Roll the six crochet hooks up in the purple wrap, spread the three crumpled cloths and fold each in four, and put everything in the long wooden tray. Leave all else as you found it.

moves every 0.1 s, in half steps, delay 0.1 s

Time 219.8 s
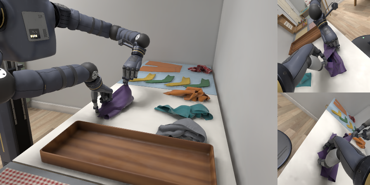C520 R460596461501600503532497595026t515518624i515575625m506543574r490540566l479539559e412542369 L487573482486599501530504595000t515460623i517446624m507455563r490457556l478459551e466522572

Rt500502501i500497500
Rt500504500i501495499m500500499
Rt500510499i501489498m500500497r500500498l500501498
Rt501517497i502484497m500500497r500500497l501500497
Rt501512498i501490498m500500497l501501497
Rt501509498i501493499m500500497r500500497l501501497
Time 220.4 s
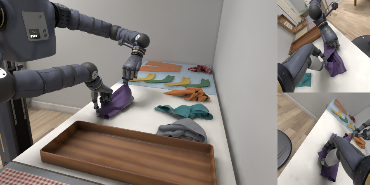C520 R460597461501600503532497595009t516529623i517563623m506543571r490540564l479539557e412543369 L487573482486599501530504595000t515460623i517446624m507455563r490457556l478459551e466522572

Rt500502500i500499500m500500497r500500497
Rt499500501i499500501m500500497l500500498
Rt499497501i499502501m500500497r500500497l500500498
Rt500501500i500498500m500500497l500501498
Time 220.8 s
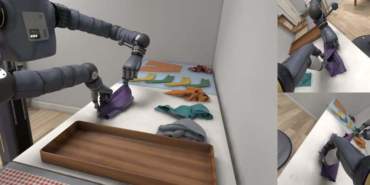C520 R460597461501600503532497595004t516533623i516560623m506543568r490540561l479540554e411543369 L487573482486599501530504595000t515460623i517446624m507455563r490457556l478459551e466522572

Rt500501500i500499500r500501498
Rt500505499i500495499m500501498l500501499
Rt500506499i500495499r500501498l500501499
Rt501510497i501491497m500501498r500501498
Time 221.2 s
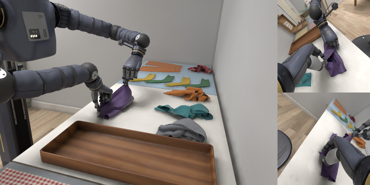C520 R460597461501600503532497595000t516536622i516557623m506544565r490541558l478541552e411543369 L487573482486599501530504595000t515460623i517446624m507455563r490457556l478459551e466522572

Rt501509497i502491497l500501499
Rt500508498i501492498m500501499r500501499
Rr500501499
Rt500508498
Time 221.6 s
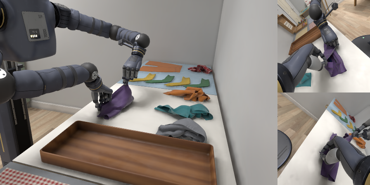C520 R460597461501600503532497595000t516539622i517554623m506545563r490543556l478542551e411543369 L487573482486599501530504595000t515460623i517446624m507455563r490457556l478459551e466522572

Rt501510497i502490497
hold
hold
Rt501512496i502489496
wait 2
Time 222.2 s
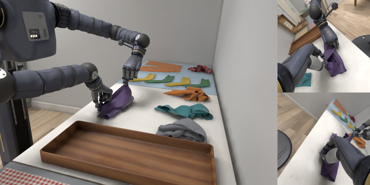C520 R460597461501600503532497595000t516539623i518554624m506545563r490543556l478542551e411543369 L487573482486599501530504595000t515460623i517446624m507455563r490457556l478459551e466522572

Ri501488495
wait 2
R501492497
R502484495
R504478494
R505478491
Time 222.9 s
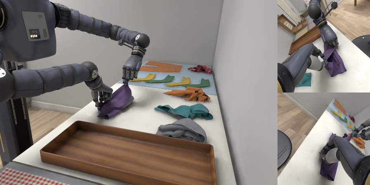C520 R460595460501600503532497595000t516539623i517554624m506545563r490543556l478542551e412541368 L487573482486599501530504595000t515460623i517446624m507455563r490457556l478459551e466522572

R509476490
R510474487
R513468481501500502500
R519464474502500505500
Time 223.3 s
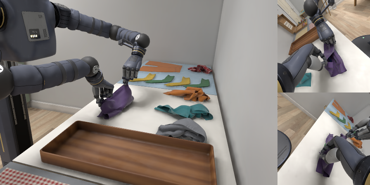C520 R462589458501600503532497595000t516539623i517554624m506545563r490543556l478542551e412538367 L487573482486599501530504595000t515460623i517446624m507455563r490457556l478459551e466522572

R526458465503500507500
R532456458503500507500
R537456455502500505500
R540460456501500506500 L502500499
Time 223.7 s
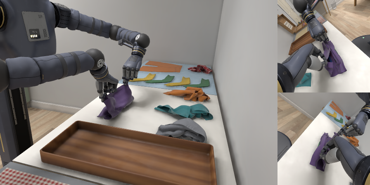C520 R468580450496600505532496595000t516539623i517554624m506545563r490543556l478542551e413532364 L487573482486599501530504595000t515460623i517446624m507455563r490457556l478459551e466522572

R542470462501500508500 L518504496501500502500
R543480468 L535508491
R543494474502500505500 L544512490
R544504476501500506500 L542514490501500502500
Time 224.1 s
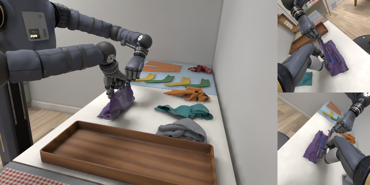C520 R478574441491599507532497595000t516540623i517554624m506545563r490543556l478542551e416530365 L494574480485599501530504595000t515459623i517446624m507455563r490457556l478459551e469523567

R546512480500500504500 L540516491
R546518480500500504500t501512496e525498522 L538518492
R546522480502500504500e524500524 L536518493500500500500t501489496
R545524483502500504500e523504527 L534518494501500502500
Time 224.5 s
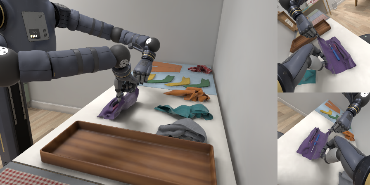C520 R487577438487599507532497595000t516541623i517555624m506545563r490543556l478542551e421530370 L501578478483599501529504595000t516458623i516446624m507455563r490457556l478459551e471525560

R541526484 L533520494
R537526486499500503500 L531522495
R534524487500502504500 L529522496503500501500
R530526489500502504500 L526524495502500504500
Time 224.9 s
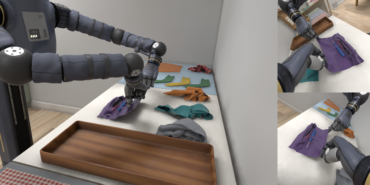C520 R496582435484598509532497595000t515541623i517555625m506545563r490543556l478542551e427531377 L508583476482598502529504596000t517458623i516445624m507455563r490457556l478459551e473527553

R527528488500500504500 L524526494502500504500t500489496
R526530489500500504500 L522530495502500504500
R522532490 L523532497502500504500i502513495
R523534492501500502500 L521532497502500504500
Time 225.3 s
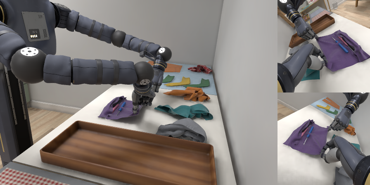C520 R502589433480598509532497595000t515541623i517555625m506545563r490543556l478542551e431532385 L513589474478598502529505596000t517457623i516446624m507455563r490457556l478459551e474529544

R518534492500500504500 L518534496503500503500
R515532494500502504500 L516532497503500503500
R511522495 L509520500t500489495
hold
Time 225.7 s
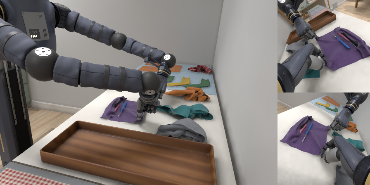C520 R505594432478597511533497594000t515541623i517555625m506545563r490543556l478542551e435533393 L516595474476597503529504596000t517457623i516446624m507455563r490457556l478459551e474531535

hold
hold
L501500502i502513495
R498502496
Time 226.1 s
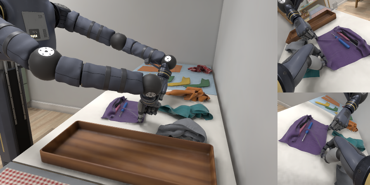C520 R505595432478597511533497595000t515541623i517555625m506545563r490543556l478542551e435533393 L516595474476597503529504596000t517457623i516446624m507455563r490457556l478459551e474531535

L502502504t499495498i501508497m500500502r500501502l500500502
L502502505t498505501i500498500m500501508r500502506l501501503
L502502505t498511502i499493501m500501507r500502509l500501506
L503502507t498513502i499492501m499501509l500501504
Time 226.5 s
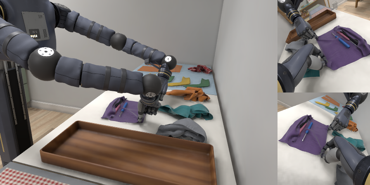C520 R505595432478597510533497594000t515541623i517555625m506545563r490543556l478542551e435533393 L517595474476597503529504596000t517459623i516443625m507456567r490459559l478459553e474531535

Ri501486495 L504502509t498514501i499491500
L507500510t499507500i499495500r500500502l500500502
L512498512t500504500i500496500
Rt502513495i503485494 L517496514t500502500i500497500r500500501
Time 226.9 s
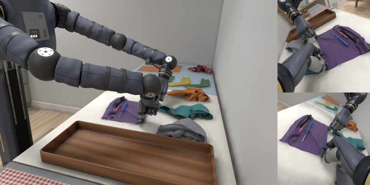C520 R505595432478597510533497594000t515541623i516555625m506545563r490543556l478542551e435533393 L518596476476597503529504596012t515473624i515435625m506457574r490460565l478460557e475531534

L518494516l501500501
L515492515500498500500t500501500i500499500
L509484511502492495500
L501476508503488492500l500501501e500488564
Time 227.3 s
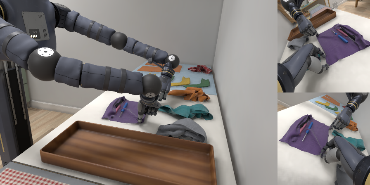C520 R505595432478597510533497594000t516540623i518554625m506545563r490543556l478542551e435533393 L522594480478597503526503596015t515474624i516432625m506457574r490460566l479460558e475529535

L496468506502484490500t500499500e499482572
L493466505504484489500t500498500
L491470504504484489500t500494499i500505499m500500499r500500499
L490480502502482490500t500499500i499500500m500499500r501500500
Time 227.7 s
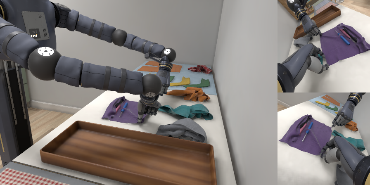C520 R505595432478597510533498594000t516540623i518554625m506545563r490543556l478542551e435533393 L521588481484599504517499599013t515473624i516433625m506457574r490460566l478461559e474526549

L490488502501476493500t500495499i500505499m500500499r500500499
L488496503500470496500t500501500i500498500m500500501r500500501
L483498501500466496500t500497499i500503499m501500500r499500500
L478498499501466497500t500502501i500498501m500500501r500500501
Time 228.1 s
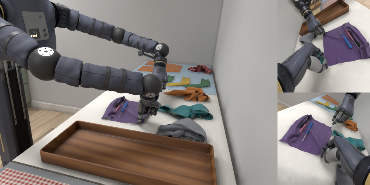C520 R505595432478597510533498594000t516540623i518554625m506545563r490543556l478542551e435533393 L518585481489599503493497600009t515470624i516435625m506457574r490460566l478461559e471525560

L475496498501468497500t500497500i500503500m500500499r500500499
L473498499500468496500t500502501i500498501m500500501r501500500
L469498498500466496500i499500500
L466498497501466497500i499500500m500500501r500500501e489482531
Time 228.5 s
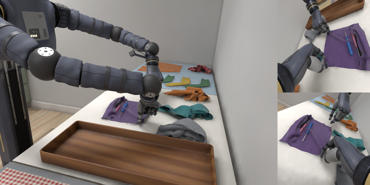C520 R505595432478597510533498594000t516540623i518554625m506545563r490543556l478542551e435533393 L513585481491600501469497595009t515470624i515434625m507457574r491460566l478461559e468523569

L465498496501468497500e492482526
L464498494500468496500i500501500
L464498494500466496500
L463498495501466497500i500501500
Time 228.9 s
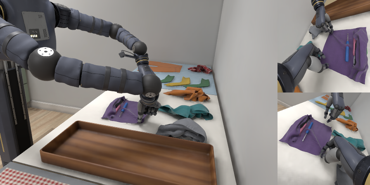C520 R505595432478597510533498594000t516540623i518554625m506545563r490543556l478542551e435533393 L505585480495600500446497584010t515471625i515435625m507457574r490460566l478461559e466521574

L465500496501466497500
L467500495503466497500t500499500
L468500492503466497500
L470500491500468496500t500498500i500501500
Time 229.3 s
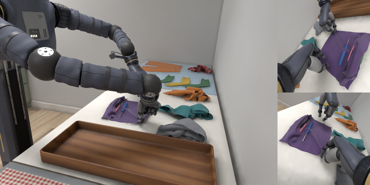C520 R505595432478597510533498594000t516540623i518554625m506545563r490543556l478542551e435533393 L498584479497600500429498570009t515471625i515436625m507457574r490460566l478461559e465524574

L475498493500468496500t500499500
L477500493501466497500
L477506493501466497500e508520473
L479510492499466498500e507520471
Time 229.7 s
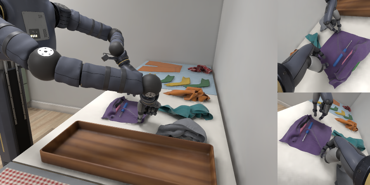C520 R505595432478597510533498594000t516540623i518554625m506545563r490543556l478542551e435533393 L492585477500600500412500547008t515469625i515437625m507457574r490460566l478461559e465529570

L481518491500466500500
L481522491501468502500
L486524493501468502500
L491522495500470500500
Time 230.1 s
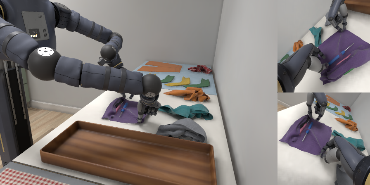C520 R505595432478597510533498594000t516540623i518554625m506545563r490543556l478542551e435533393 L489589475500600500403500524008t515469625i515437625m507457574r490460566l478461559e466535563

L497520497
L500518500502496499500
L498516501
L498516501
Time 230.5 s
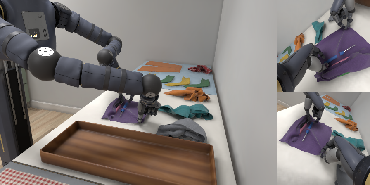C520 R505595432478597510533498594000t516540623i518554625m506545563r490543556l478542551e435533393 L488593475500600500401500516008t515469625i515437625m507457574r490460566l478461559e465539560

L500516500
L500514500
hold
hold
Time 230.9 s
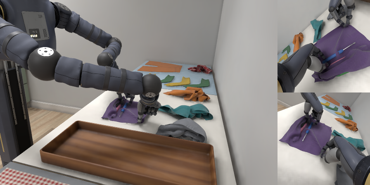C520 R505595432478597510533498594000t516540623i518554625m506545563r490543556l478542551e435533393 L488596475500600500401500517008t515469625i515437625m507457574r490460566l478461559e464540560

Lt500501500
hold
L500500500t500495500i500504500
hold
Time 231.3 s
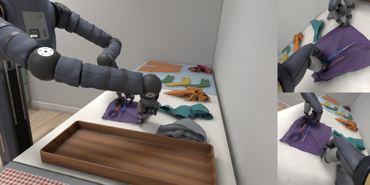C520 R505595432478597510533498594000t516540623i518554625m506545563r490543556l478542551e435533393 L488596475500600500401500517007t515469624i515437625m507457574r490460566l478461559e464540560

Lt500495500i501505500
Lt500495500i501505500
Lt500498499i500502499
Lt501492498i501507498m500500498r500500498l501500499
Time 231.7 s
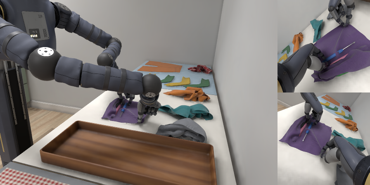C520 R505595432478597510533498594000t516540623i518554625m506545563r490543556l478542551e435533393 L488596475500600500401500517001t515465625i516440626m506457574r490460566l478461559e464540560

Lt501488496i502512496m500500497r500500497l501500497
Lt501487496i502513496
Lt500491497i501509497m500500497r500500497
Lt501492498i501507498m500500497r500500497l500500498
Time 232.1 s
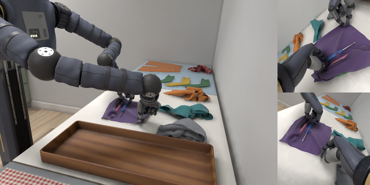C520 R505595432478597510533498594000t516540623i518554625m506545563r490543556l478542551e435533393 L488596475500600500401500517000t515464624i516442625m507457572r490460564l479461557e464540560

Lm500500497l500500498
Lm500500497r500499497l500499498
hold
hold
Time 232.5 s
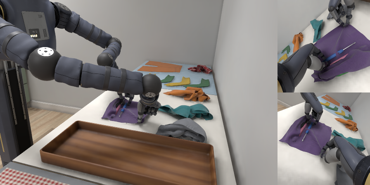C520 R505595432478597510533498594000t516540623i518554625m506545563r490543556l478542551e435533393 L488596475500600500401500517000t515464625i516441626m507456568r490459560l479460554e464540560

L501500508
L503500516
L503498521
L503498523e498486521
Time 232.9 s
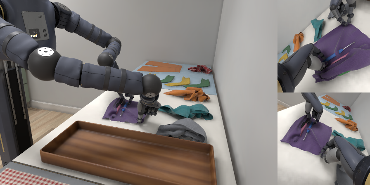C520 R505595432478597510533498594000t516540623i518554625m506545563r490543556l478542551e435533393 L488596478500600500401500517000t516464625i516441626m507456567r490459560l479460554e464539563

L504498520
L504498520
L503498521
L503498521
